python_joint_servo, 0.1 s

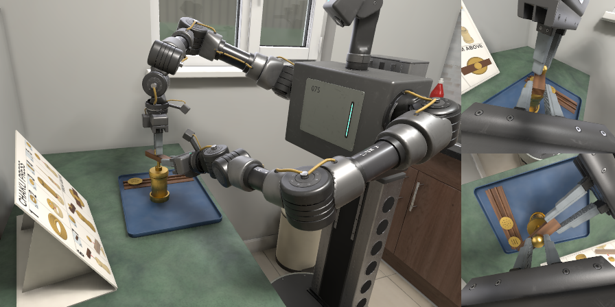R joints 117 34 -119 98 -74 20 162, 548 -291 182, 1 0 -100, 18 98 0, 23. L joints 73 3 -94 91 -7 -23 -102, 530 -244 157, 34 -90 -29, -94 -35 0, 23. Torso joints 668. Camera 867 647 577, -49 -78 -38, -86 51 5
right.servo_j([2.045, 0.592, -2.074, 1.704, -1.292, 0.351, 2.819])
right.gripper.move(0.023)
left.servo_j([1.272, 0.051, -1.646, 1.595, -0.117, -0.396, -1.781])
left.gripper.move(0.023)
torso.move(0.668)

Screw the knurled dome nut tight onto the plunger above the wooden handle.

right.servo_j([2.039, 0.594, -2.076, 1.699, -1.289, 0.354, 2.819])
right.gripper.move(0.014)
left.servo_j([1.273, 0.046, -1.646, 1.586, -0.120, -0.393, -1.779])
left.gripper.move(0.013)
